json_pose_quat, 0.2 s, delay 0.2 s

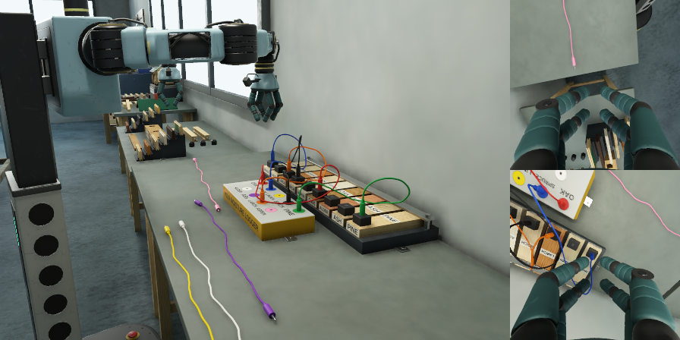R 552 -121 220, 1 1 -100, -27 96 0, 14, tips 19 -15 131, 19 15 131, -19 15 131, -19 -15 131. L 444 365 228, -4 -8 -100, -91 42 0, 14, tips 19 15 131, 19 -15 131, -19 -15 131, -19 15 131. Base. Camera -209 -1222 419, 53 81 -27, 83 -55 -2
{"right": {"position": [0.552, -0.121, 0.220], "rotation": [0.007, -0.136, 0.991, 0.003], "gripper": 0.014, "thumb": [0.019, -0.015, 0.131], "index": [0.019, 0.015, 0.131], "middle": [-0.019, 0.015, 0.131], "ring": [-0.019, -0.015, 0.131]}, "left": {"position": [0.444, 0.365, 0.228], "rotation": [0.036, 0.537, -0.843, 0.023], "gripper": 0.014, "thumb": [0.019, 0.015, 0.131], "index": [0.019, -0.015, 0.131], "middle": [-0.019, -0.015, 0.131], "ring": [-0.019, 0.015, 0.131]}, "base": [0.000, 0.000, 0.000]}

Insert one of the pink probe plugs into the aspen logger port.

{"right": {"position": [0.532, -0.098, 0.243], "rotation": [-0.107, 0.074, 0.991, 0.009], "thumb": [0.019, -0.015, 0.132]}, "left": {"position": [0.444, 0.365, 0.227], "gripper": 0.013, "thumb": [0.019, 0.015, 0.132]}}
